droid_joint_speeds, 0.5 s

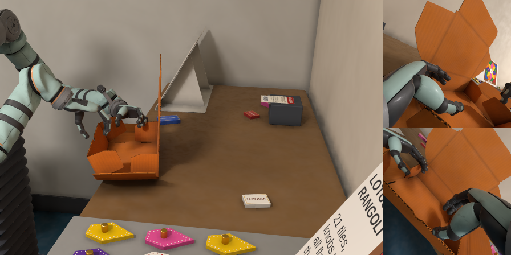R joints 41 21 -34 125 47 -114 75, 482 -41 101, 20 6 -98, 93 29 21, 38, tips 12 14 104, 18 64 106, 3 64 105. L joints 20 32 -19 100 101 -25 24, 533 100 76, 12 -98 -17, -99 -9 -12, 50, tips 13 -8 105, 18 -71 106, 4 -71 105. Torso joints 195. Base. Camera 877 -1057 556, -12 92 -38, 99 14 2

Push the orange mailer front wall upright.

[-0.04, -0.03, -0.24, 0.09, -0.33, 0.14, 0.07, 0.54, 0.000, 0.002, 0.000, 0.000, 0.000, 0.000, 0.000, 0.000, 0.000, 0.06, 0.14, -0.11, 0.05, -0.18, 0.07, 0.48, 0.38, 0.000, 0.000, 0.000, 0.000, 0.000, 0.000, 0.000, 0.000, 0.000, 0.000, 0.000, 0.000, 0.000]
